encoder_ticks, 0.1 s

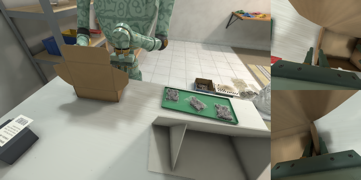R joints 9 12 -28 96 28 -88 53, 444 -157 831, 42 2 -91, 5 -100 0, 21. L joints 19 3 -34 104 61 -140 92, 394 78 917, 13 0 -99, 3 -100 0, 20. Torso joints 440. Base. Camera 903 255 1297, -73 -15 -66, -22 98 1
2155,2185,1732,3143,2367,1052,2645,21,2265,2083,1656,3230,2748,454,3098,20,440,0,0,2048

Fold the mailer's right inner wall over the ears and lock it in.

2155,2186,1727,3130,2359,1067,2644,20,2267,2082,1655,3227,2747,455,3097,20,440,0,0,2048
